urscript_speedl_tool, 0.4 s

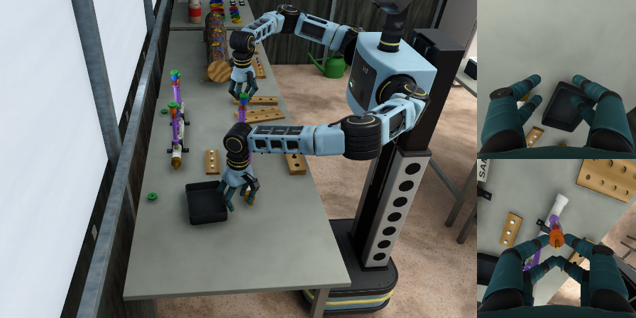R 36 690 1281, 6 100 4, 82 -7 57, 16, tips 18 -16 129, 19 17 130, -19 4 126, -19 -5 126. L 14 787 831, 0 100 0, -83 0 -56, 46, tips 19 31 131, 19 -31 131, -19 -32 131, -19 31 131. Base. Camera 904, 1 61 79, 100 -2 0

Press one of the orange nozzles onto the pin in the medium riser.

speedl(in_tool([0.003, 0.002, 0.014, 0.03, -0.01, 0.00]), a=5) # right
rq_move(252) # right
set_thumb([0.000, 0.000, 0.000]) # right
set_index([0.000, 0.002, 0.002]) # right
set_middle([0.000, 0.002, 0.002]) # right
set_ring([0.000, -0.003, 0.002]) # right
speedl(in_tool([-0.001, 0.001, 0.000, 0.00, 0.00, 0.00]), a=5) # left
rq_move(150) # left
set_thumb([0.000, 0.000, 0.000]) # left
set_index([0.000, 0.000, 0.000]) # left
set_middle([0.000, 0.000, 0.000]) # left
set_ring([0.000, 0.000, 0.000]) # left
set_base([0.000, 0.000, 0.000])
